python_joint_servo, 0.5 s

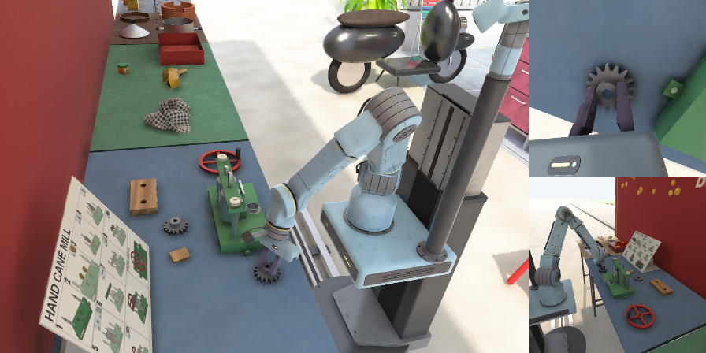R joints -62 36 -50 133 88 35 69, 462 181 831, 33 21 -92, 56 -83 1, 27. Torso joints 437. Base. Camera 689 934 1650, -23 -79 -57, -97 24 5
arm.servo_j([-1.077, 0.626, -0.871, 2.318, 1.538, 0.615, 1.202])
arm.gripper.move(0.027)
torso.move(0.437)
base.move(0.000, 0.000, 0.000)

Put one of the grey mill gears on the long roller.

arm.servo_j([-1.165, 0.470, -1.016, 2.272, 1.112, 0.589, 1.619])
arm.gripper.move(0.016)
